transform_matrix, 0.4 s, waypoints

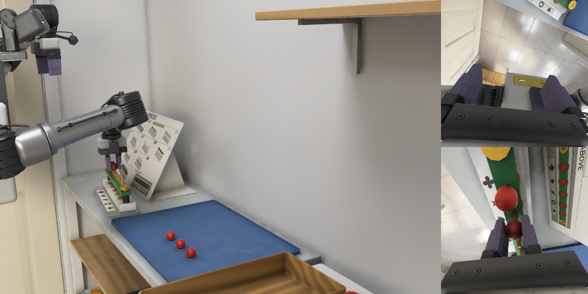R 494 109 119, 0 0 -100, 96 -27 0, 24. L 309 140 468, 0 0 -100, 0 -100 0, 94. Base. Camera -292 -1592 596, 58 78 -22, 80 -60 -3
right matrix: 0.271 0.962 -0.001 0.494 0.962 -0.271 -0.001 0.109 -0.001 -0.001 -1.000 0.119; gripper: 0.024
left matrix: 1.000 0.000 0.000 0.309 0.000 -1.000 0.000 0.140 0.000 0.000 -1.000 0.468; gripper: 0.094
base: 0.000 0.000 0.000

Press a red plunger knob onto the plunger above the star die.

right matrix: 0.272 0.962 0.000 0.494 0.962 -0.272 0.003 0.109 0.003 -0.001 -1.000 0.117; gripper: 0.041
base: -0.001 0.000 0.000
